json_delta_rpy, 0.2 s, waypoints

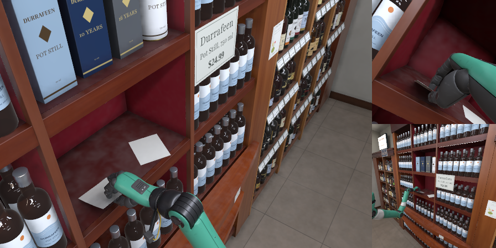R 508 663 1385, 47 47 -75, 53 53 66, 3, tips 21 44 153, 30 68 154, 6 68 154. Camera -176 553 2168, 78 -13 -62, -17 -99 -1

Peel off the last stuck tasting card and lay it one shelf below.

{"arm": {"position": {"x": -9.0, "y": -7.3, "z": -13.0}, "rotation": {"roll": -1.3, "pitch": 1.1, "yaw": 0.0}, "grip": 0.28, "thumb": {"thumb_x": 0.0, "thumb_y": -15.3, "thumb_z": 0.0}, "index": {"index_x": -0.5, "index_y": 22.5, "index_z": -0.5}, "middle": {"middle_x": 0.0, "middle_y": 16.5, "middle_z": 0.0}}}
